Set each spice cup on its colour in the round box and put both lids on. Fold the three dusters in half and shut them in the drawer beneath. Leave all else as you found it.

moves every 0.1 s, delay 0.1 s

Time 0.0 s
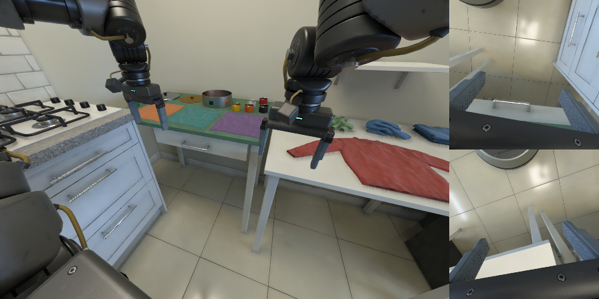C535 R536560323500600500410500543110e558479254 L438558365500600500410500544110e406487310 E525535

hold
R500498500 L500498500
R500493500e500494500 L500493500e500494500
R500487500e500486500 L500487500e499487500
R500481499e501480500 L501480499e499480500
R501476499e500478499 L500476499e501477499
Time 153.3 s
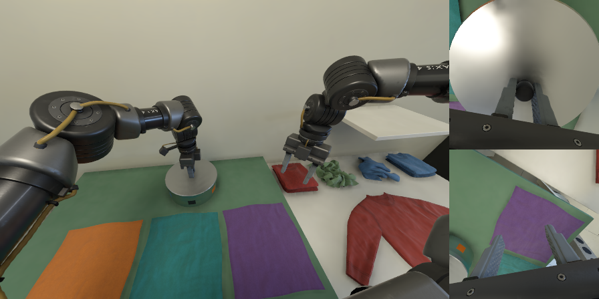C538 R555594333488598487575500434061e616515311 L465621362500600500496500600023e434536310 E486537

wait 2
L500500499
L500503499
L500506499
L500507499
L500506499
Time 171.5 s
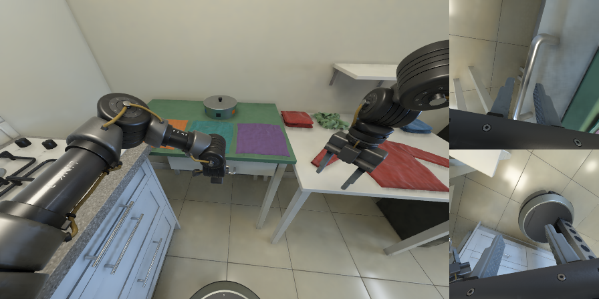C542 R577593318486598490558500419061e632514283 L494643367506582557508443582030e440549327 E499541

L500505503
L500504503
L500504503
L500503503
L500502501
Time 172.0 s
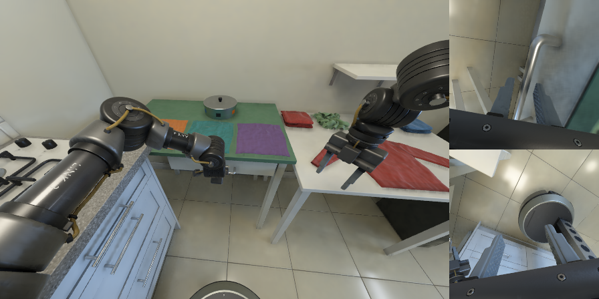C542 R577593318486598490558500419061e632514283 L494645369506582557509442581030e440551327 E499541

hold
hold
hold
L500500500500500500496
hold
L500500500500500500496
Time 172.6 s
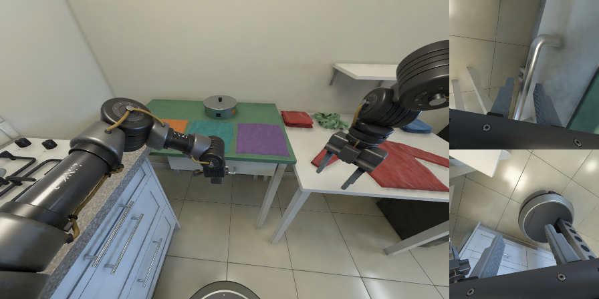C542 R577593318486598490558500419061e632514283 L494645369506582558509442581027e440551327 E499541

L500500500500500500496
hold
L500500500500500500496
L500499500500500500496
hold
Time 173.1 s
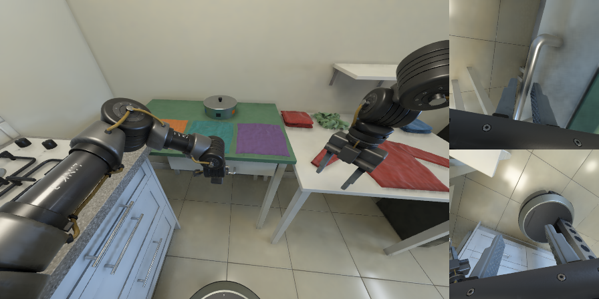C542 R577593318486598490558500419061e632514283 L494646369506582557509442581022e440552327 E499541

L500500500500500500496
L500500499500500500496
hold
L500500500500500500496
hold
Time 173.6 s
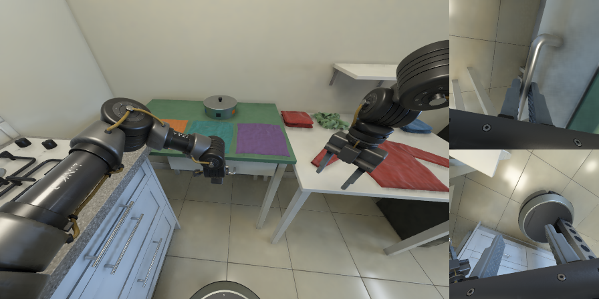C542 R577593318486598490558500419061e632514283 L494645369506582558509442581012e440551327 E499541

L500500500500500500497
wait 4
L499500497500500501504
L499500494
L499500488e504495499
L498500482
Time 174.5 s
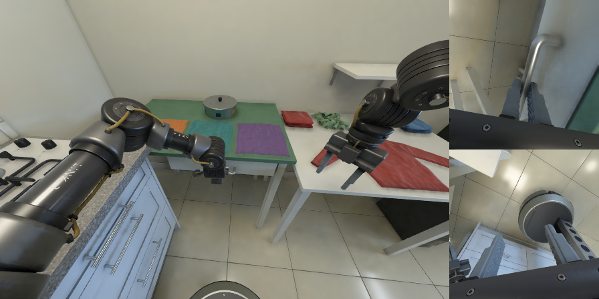C542 R577593318486598490558500419061e632514283 L494645369506581558508442581012e440551327 E499541

L498500478
L498500476
L498500476498500501500
L498500475497500501500
L498500475496501501500
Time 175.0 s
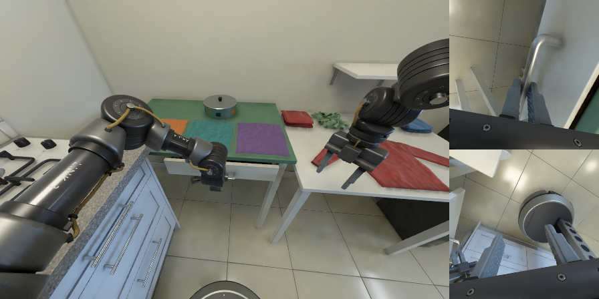C542 R577592318486598490558500419061e632513283 L493645359505582557508442581012e441550327 E499541

L498500474496501501500
L498500474495501501500
L498500474494501501500
L498501475494500501500e503494499
L498501474494500501500
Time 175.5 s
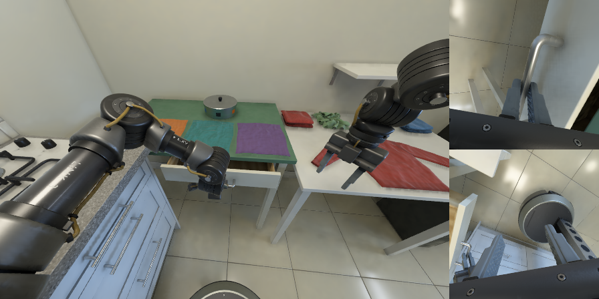C542 R577592318486598490558500419061e632513283 L492645349505585552508447585012e442549327 E499541

L498501474494501501500
L498501474494501501500
L498501474494501501500
L498501474494501501500
L498501474494501501500
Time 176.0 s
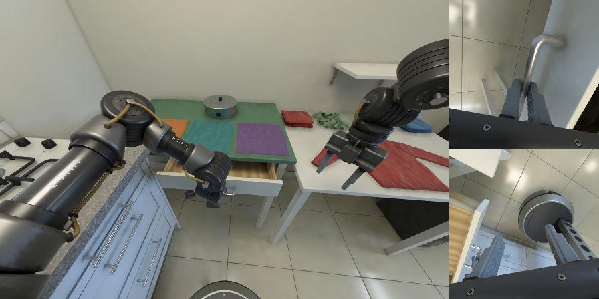C542 R577593318486598490558500419061e632513283 L491645338504589546509454588012e443547326 E499541

L498501474494501501500
L498501476495501501500
L498501479495500501500
L498501483
L499501486496501500500
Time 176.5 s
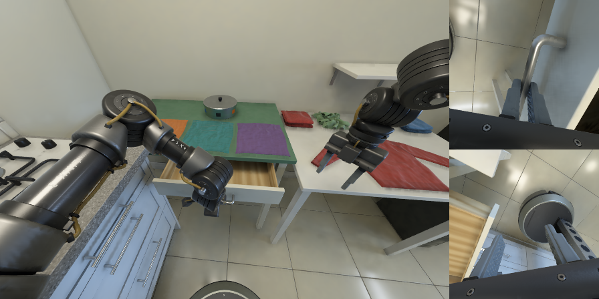C542 R577593318486598490558500419061e632513283 L490645329503592540509460591012e444547326 E499541

L499501490497501500500
hold
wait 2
L500501494
L499501491
L499501489497500501500
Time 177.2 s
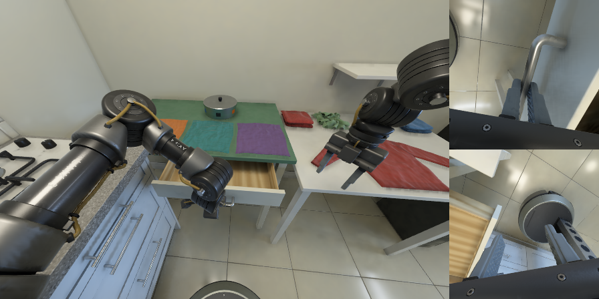C542 R577593318486598490558500419061e632513283 L490645327504592538509462592012e445547326 E499541

L499501489
L499501489
L499501488497501500500e504498499
L499501489
L499501489497501500500
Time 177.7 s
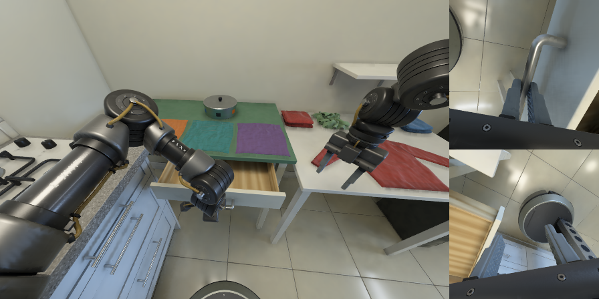C542 R577593318486598490558500419061e632514283 L489645324503593536509464593012e446546326 E499541

L499501488497500501500
L499501488497500501500
L499501488497501500500
L499501488497501500500
L499501488
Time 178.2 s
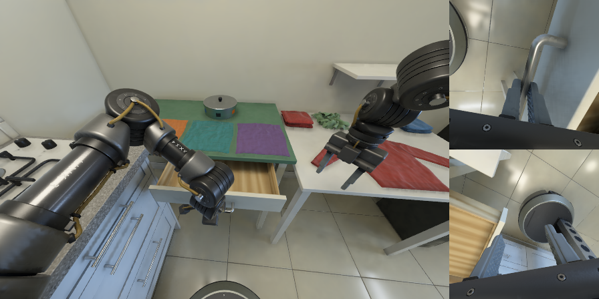C542 R577593318486598490558500419061e632514283 L489645321503594534509466593012e446546326 E499541

L499501489497500501500
L499501489496500501500
L499501488
L499501488497501500500
L499501488497501500500
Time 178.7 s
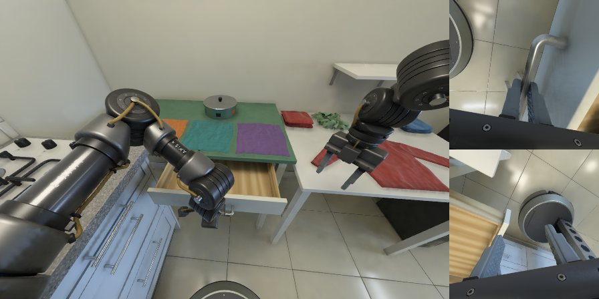C542 R577593318486598490558500419061e632514283 L489645317502595531509468594012e447546326 E499541

L499501488
L499501488497500500500
L499501488
L499501488497500501500
L499501488497501501500
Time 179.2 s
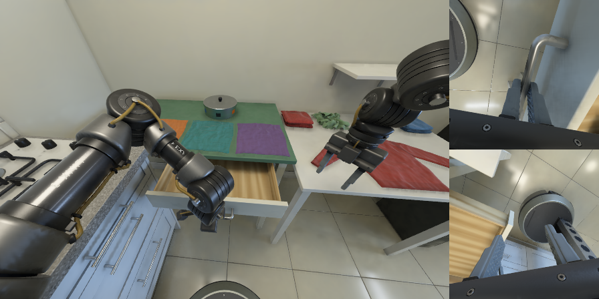C542 R577593318486598490558500419061e632514283 L488645314503596529509470595012e448546326 E499541

L499501489497501500500
L499501488497501500500
L499501488497500500500
L499501488497500501500
L499501488496500501500
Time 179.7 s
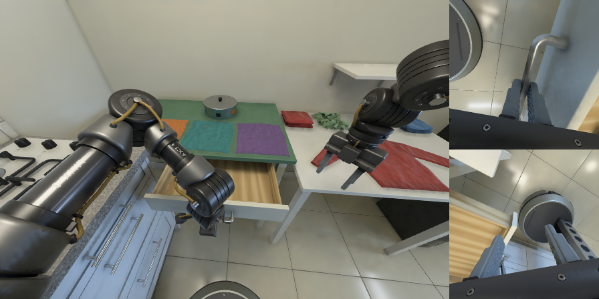C542 R577593318486598490558500419061e632514283 L488645311502596527509473596012e449546326 E499541

L499501488
L499501488497501500500
L499501489497501500500
L499501488
L499501488497500500500
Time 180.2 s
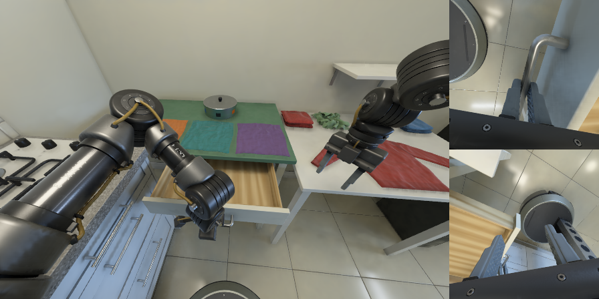C542 R577593318486598490558500419061e632514283 L488645308502597524509475596012e449546325 E499541

L499501488
L499501488497501500500
L499501488497501500500
L499501488496500501500
L499501489
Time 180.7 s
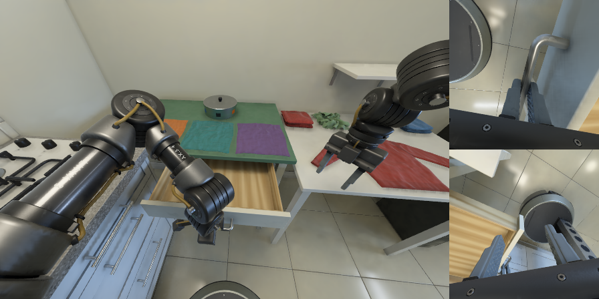C542 R577593318486598490558500419061e632514283 L487645304502597522509477597012e450546325 E499541

L499501489497501500500
L499501488497501500500
L499501488
L499501488497500500500
L499501489
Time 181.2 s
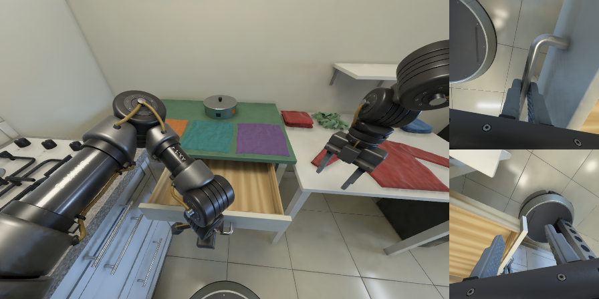C542 R577593318486598490558500419061e632514283 L487645301502598520510480598012e451547325 E499541

hold
hold
hold
L500501497498501500518
L500501498
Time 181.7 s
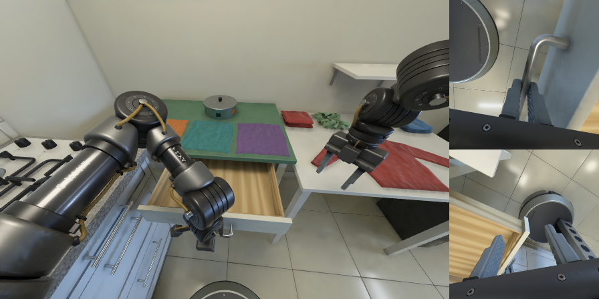C542 R577593318486598490558500419061e632514283 L487645299502598518510482598012e451547325 E499541

L500501499
hold
hold
hold
hold
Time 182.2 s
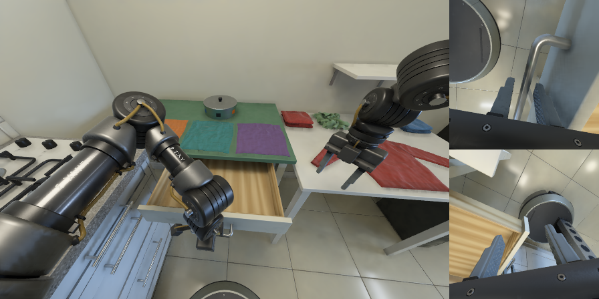C542 R577593318486598490558500419061e632514283 L487646299502599517510483598030e450547326 E499541

hold
R496500504500501500500 L500494499499500500500
R492501508500502499500 L500486498498500501500
R486501514501503498500 L500477497497499501500e496474497
R482501518501504498500 L499469497496499500500
R478502522501506498500 L499462501496499500500
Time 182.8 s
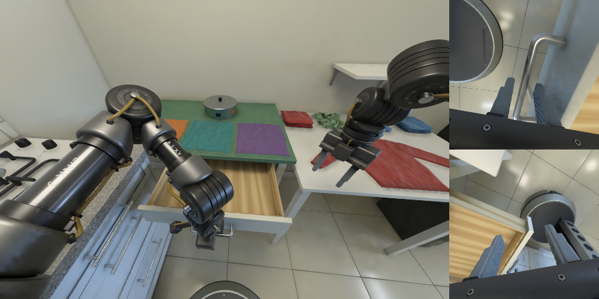C542 R573593322487599491555500417061e626512289 L487639298501599514510486599030e448538325 E499541

R475502525501506498500 L498460508495498500500
R474503527501506498500 L497465520496497500500
R473503527502506498500 L495472532497496500500
R473503527502507498500e468495522 L495478539497495500500
R475502526501507498500 L495481540498494500500
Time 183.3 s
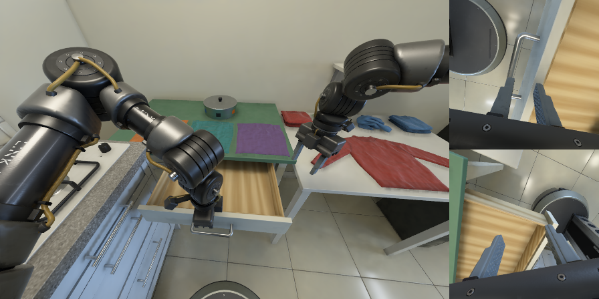C542 R561594334490599493547499412061e615511299 L486622306500600508506492600030e436526323 E499541

R475502526501507497500 L495482541499495500500
R475502526502506497500 L495482542499495500500
R474502527502506498500 L495482542499495500500e491490495
R474502526501506498500 L494482540499494500500e496488494
R474502526501507498500 L495481541499494500500e502481492
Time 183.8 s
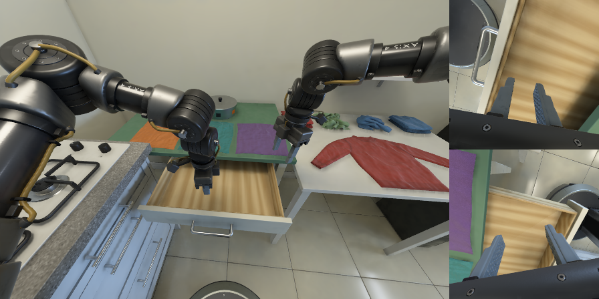C542 R548596348494600496536499407061e597510310 L484613327500600504496496600030e426522321 E499541

R475502526502507497500 L495481541499495500500e507483493
R475503526502506497500 L495482541499495500500e509488495
R475503526502506498500 L496483540499495500500
R477502524502506498500 L496484537499495500500
R480501521501505498500 L497485533499496500500
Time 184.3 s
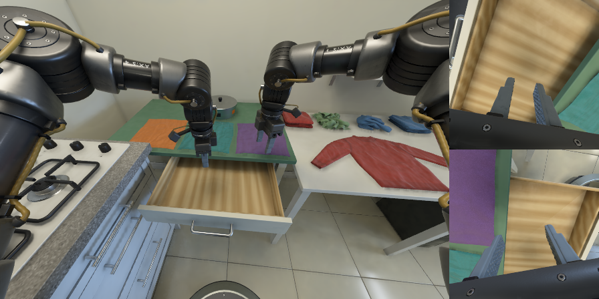C542 R535597362498600499525499403061e577512317 L481603349500600501486499599030e430515318 E499541

R485501515501504499500 L497488524500497500500
R490501510 L498492516500498500500
R495500505501501500500 L499496508
hold
hold
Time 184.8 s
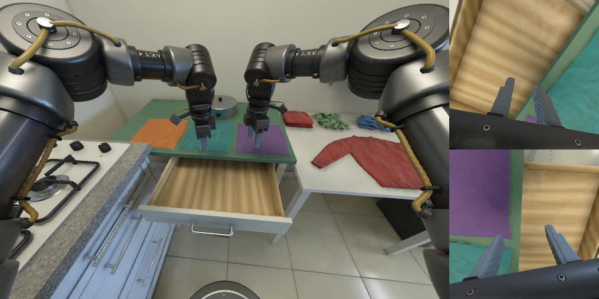C542 R528597369500600500519500402061e565515320 L480597360500600500482500598030e436515318 E499541

hold
B501500500
B508500500
L500500500500499500500 B522500500
B538500500
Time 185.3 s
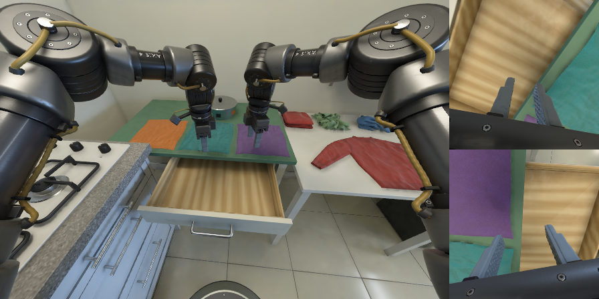C541 R528597370500600501519501402061e565515322 L480597361500600501481499598030e436515320 E499541

B549500500
B555500500
B555500500
B551500500
B540500500
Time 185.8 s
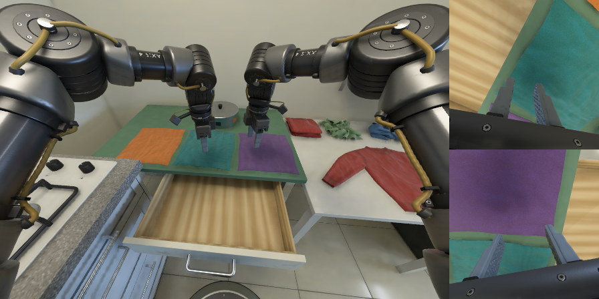C542 R528598369500600500519500402061e565515319 L480598360500600500481500598030e436515317 E499541

L500499499 B525500500
B511500498
B502500489
B499500472
R502499499 L502499499 B499500453
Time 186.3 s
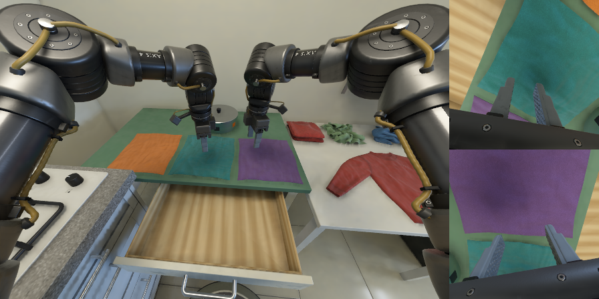C542 R528597370500600500519500402061e565515321 L480597360500600500481500598030e435515318 E499541

L504501502 B500500441
B500500436
R501500499500501500500 B500500438
B500500446
B500500460
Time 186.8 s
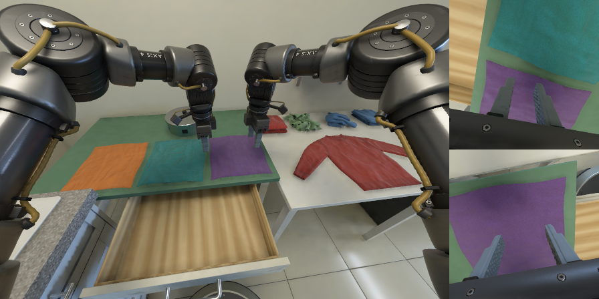C542 R528598369500600500518500402061e563515321 L480598360500600500481500598030e434515316 E499541

B500500479
R498500501 L498501501
R497500500 L496500500
R497499500500499499500 L497500499
hold
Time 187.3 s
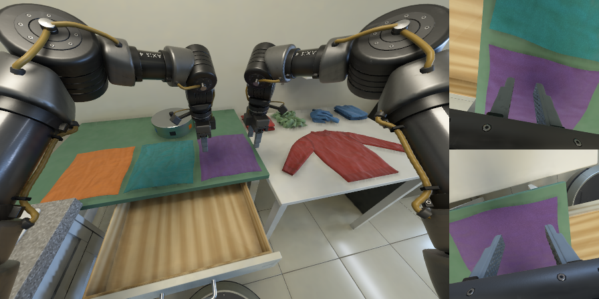C542 R528597370500600500518500402061e566515320 L480598360500600500481500598030e436515318 E499541

R501500500
hold
hold
hold
R499504504500500500497 L499504504500500500522
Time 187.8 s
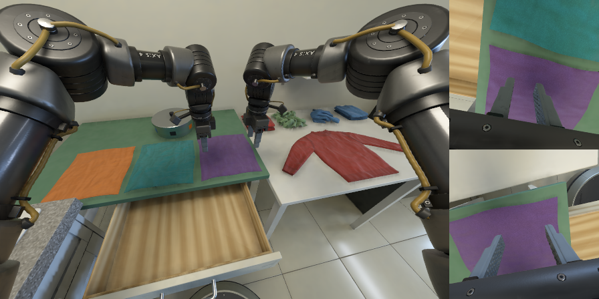C542 R528597370501600500519500402061e565515320 L480598360500600500481500598030e436515318 E499541

R499509510 L498509510
R498515518 L497515517
R497519524500500500497 L495520522
R496523525 L495523524
R497525523500500500497 L495525522
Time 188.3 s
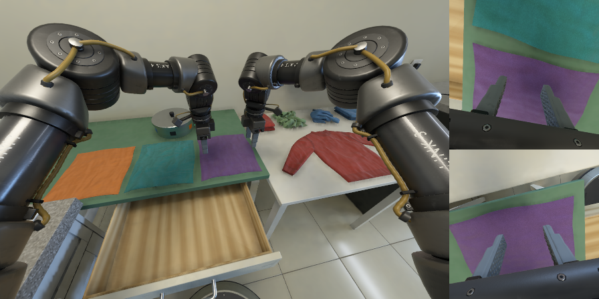C542 R527604378500600500519500402056e558521322 L478604368500600499481500598052e439520320 E499541

R498527516 L496527515
R499529509 L498529508
R500525504 L499525503
R500518501 L500518501
R500509500 L500508500
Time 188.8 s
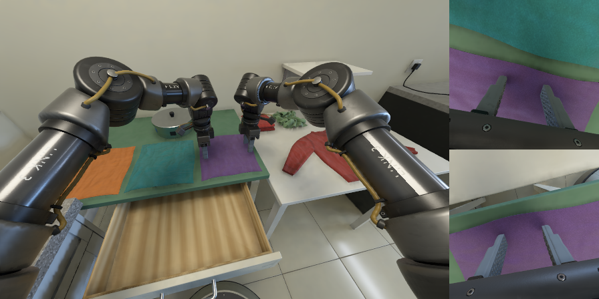C542 R526618384500600499519499402053e550534326 L477618374500600499481500598052e443531324 E499541

Re503505502
hold
L500500500
hold
R500501500 L500501500
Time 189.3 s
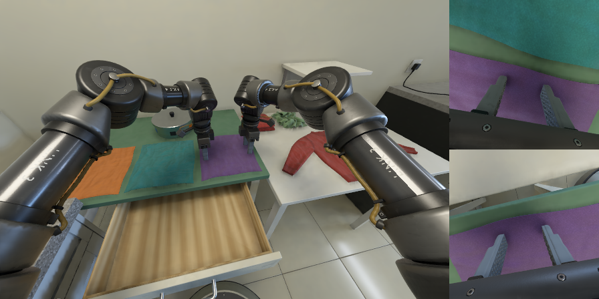C542 R526619384500600500519500402053e551536327 L477620374500600500481500598052e442533324 E499541

R500502500 L500502500
R500503500 L500503500
R500503500 L500503500
R500503500 L500503499
R500503499 L500503499
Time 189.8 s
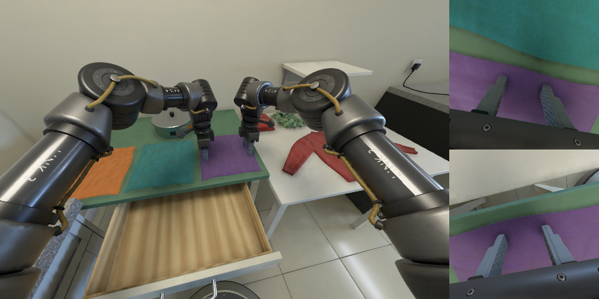C542 R526621384500600500519500402053e551537327 L477621374500600500481500598052e442534324 E499541

R500503499 L500502500
R500503500 L500502500
R501503501 L500503500
R500503500 L500504500
R500503500500500500497
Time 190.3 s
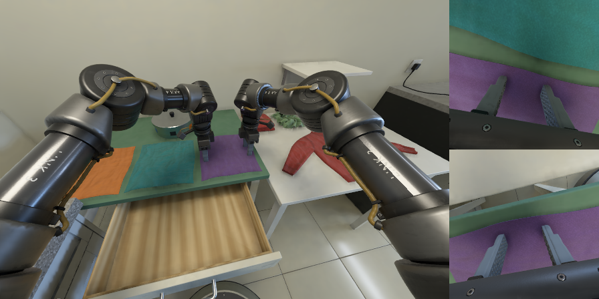C542 R526622384500600500519500402053e551538327 L477622374500600500481500598052e442534325 E499541

hold
hold
hold
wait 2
R500504500500500500493 L500504500500500500493
hold
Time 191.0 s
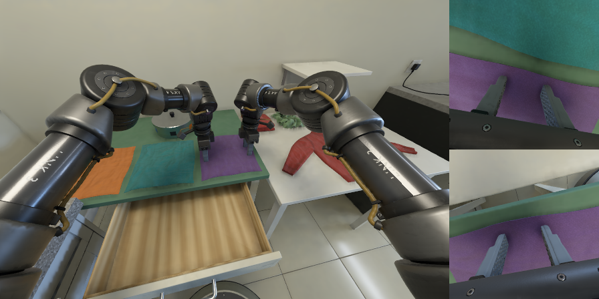C542 R526622384500600500519500402051e551538327 L477622374500600500481500598052e442535325 E499541

R500503501500500500497 L500503500
L500503500499501500504
L500504500500500500497
L500504500500500500500
R500504501
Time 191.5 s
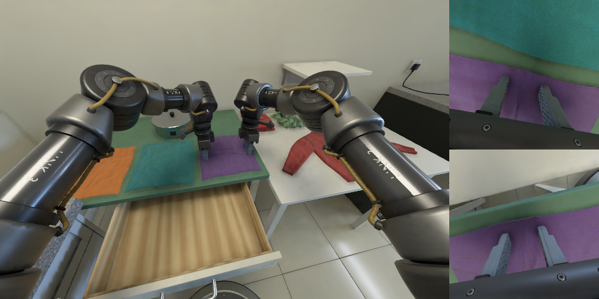C542 R526622384500600500519500402042e551538327 L477622374500600500481500598046e442534325 E499541

L500503501
hold
hold
R500503501500500501493 L500503501500500500493
L500504501
R500504501500500500500 L500504501500500500497
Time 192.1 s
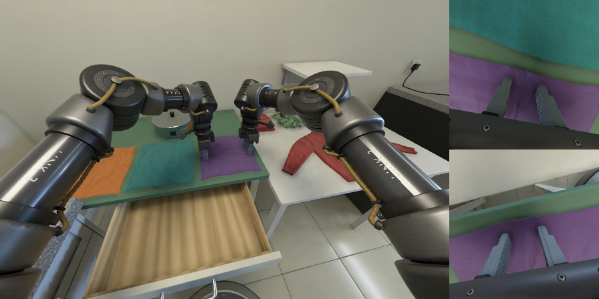C542 R526622384500600500519500402042e552538328 L477622374500600500481500598036e442534325 E499541

hold
R500503501500500500497
hold
R500504501
hold
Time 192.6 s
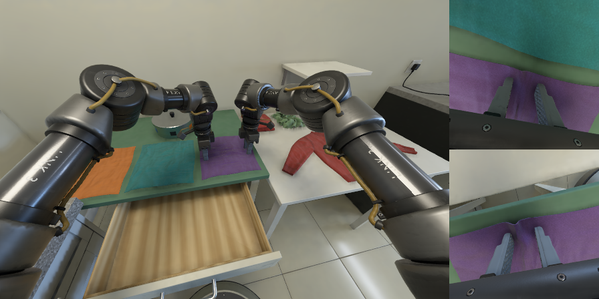C542 R526622384500600500519500402033e552538328 L477622374500600500481500598034e442535325 E499541

hold
R500504501500500500493 L500504501500500500493
hold
R500503501500500500497
L499504501500500500497
R500504502
